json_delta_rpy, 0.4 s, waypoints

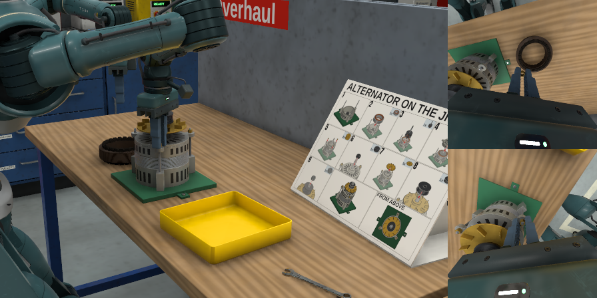R 357 -49 133, 0 0 -100, -78 -63 0, 14. L 344 202 185, 0 0 -100, 35 94 0, 9. Base. Camera -105 -1289 547, 43 85 -31, 89 -45 1

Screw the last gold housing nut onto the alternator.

{"right": {"position": {"x": -0.3, "y": 0.2, "z": 0.0}, "rotation": {"roll": -0.1, "pitch": 0.0, "yaw": 50.9}}, "left": {"position": {"x": -0.1, "y": 0.4, "z": -0.4}, "grip": 0.00}, "base": {"forward": -0.1, "left": 0.0, "turn_left": 0.0}}
